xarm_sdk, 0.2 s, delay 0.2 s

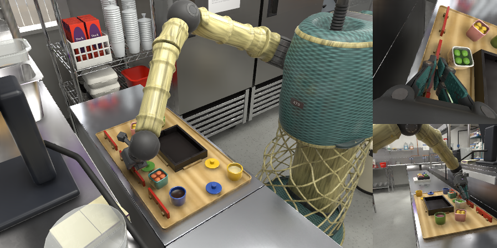R 861 -180 42, -1 -67 -74, -100 1 -1, 7. Base. Camera 1124 587 739, -45 -68 -57, -82 57 -4
arm.set_servo_cartesian([861.3, -179.9, 41.7, -179.6, -42.0, -91.1])
arm.set_gripper_position(53)
base.move(0.0, 0.0, 0.0)

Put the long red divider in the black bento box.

arm.set_servo_cartesian([846.3, -179.3, 83.4, -179.2, -42.2, -91.3])
arm.set_gripper_position(3)
base.move(-0.1, 0.0, 0.0)
